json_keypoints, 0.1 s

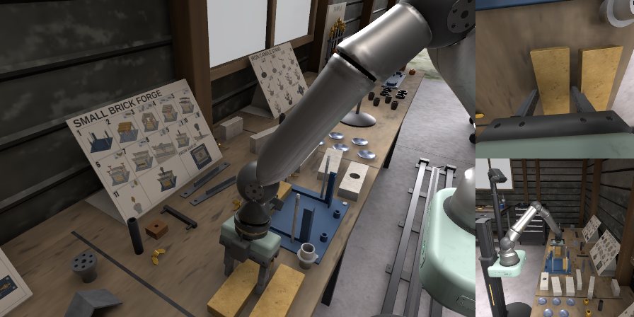R 442 362 24, 0 18 -98, -100 3 0, 66. Base. Camera 242 708 556, 45 -72 -52, -85 -53 0
{"arm": {"points": [441.9, 340.8, 142.4, 485.6, 361.0, 24.3, 399.3, 363.3, 24.3]}, "base": [0.0, 0.0, 0.000]}

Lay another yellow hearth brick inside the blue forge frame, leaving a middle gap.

{"arm": {"points": [441.8, 340.8, 142.6, 484.3, 361.1, 24.5, 400.5, 363.3, 24.5]}}
